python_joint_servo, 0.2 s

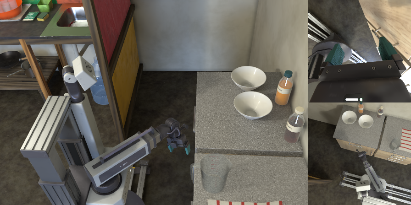R joints -43 23 17 -15 -87 -28, 409 272 602, 21 -16 -97, 92 -30 24, 94. Torso joints 309. Camera 518 -828 2040, -15 71 -69, 99 12 -9
arm.servo_j([-0.752, 0.023, 0.017, -0.257, -1.527, -0.490])
arm.gripper.move(0.094)
torso.move(0.309)

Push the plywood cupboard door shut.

arm.servo_j([-0.849, 0.018, 0.012, -0.255, -1.552, -0.398])
